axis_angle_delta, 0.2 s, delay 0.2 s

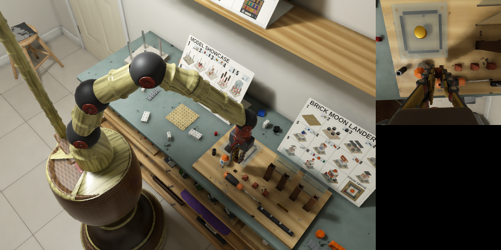R 524 -375 112, 0 -1 -100, 15 -99 1, 16. Base. Camera -52 -788 1298, 35 47 -81, 79 -61 -1

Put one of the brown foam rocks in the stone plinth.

position: 2.7 11.1 3.7; rotation: 0.51 0.35 0.79 1.1; gripper: 1.4
base: 0.0 0.0 0.0
